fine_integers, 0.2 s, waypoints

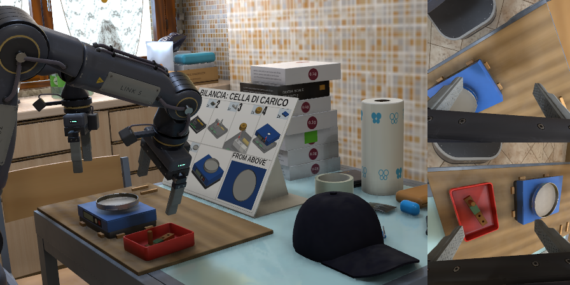R 434 -199 134, 0 48 -88, 0 88 48, 110. L 412 113 143, 0 0 -100, 56 83 0, 110. Base. Camera -140 -1242 465, 56 81 -20, 82 -58 -5
43427,-19932,13387,-15,30403,7792,11000,41151,11293,14320,9253,30016,-13,10990,0,0,0

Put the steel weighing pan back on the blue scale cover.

43446,-19939,13380,32,30421,7721,11000,40464,15493,14964,9199,30028,-12,10990,18,-9,-9
